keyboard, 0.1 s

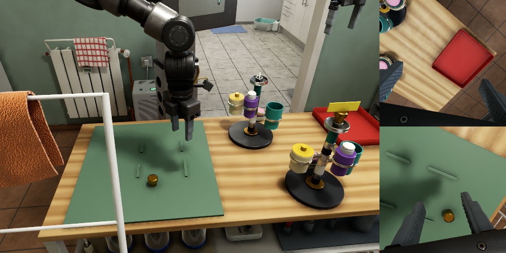R -24 482 652, 1 100 1, 65 0 -76, 52. L 493 254 915, 0 100 0, 87 0 50, 110. Base. Camera 647, 0 58 81, 100 0 0

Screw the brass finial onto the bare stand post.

R> a16 f12 s12 q2
